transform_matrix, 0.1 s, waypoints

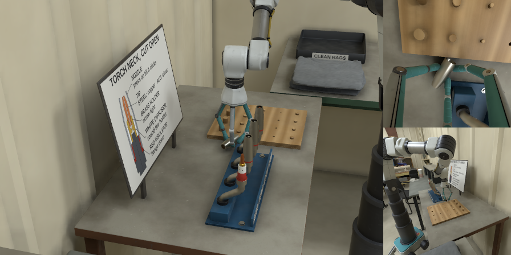R 375 -327 22, 0 0 -100, -58 81 0, 29, tips 0 -25 199, 15 11 198, -17 11 198. Base. Camera 831 1052 869, -20 -86 -48, -97 24 -2
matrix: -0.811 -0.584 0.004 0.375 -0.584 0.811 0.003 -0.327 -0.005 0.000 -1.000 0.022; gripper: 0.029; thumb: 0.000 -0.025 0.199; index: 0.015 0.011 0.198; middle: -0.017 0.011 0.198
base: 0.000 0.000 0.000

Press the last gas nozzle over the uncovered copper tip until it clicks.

matrix: -0.817 -0.577 0.002 0.376 -0.577 0.817 -0.004 -0.327 0.001 -0.005 -1.000 0.043; gripper: 0.015; thumb: 0.000 -0.017 0.197; index: 0.012 0.005 0.197; middle: -0.013 0.006 0.197
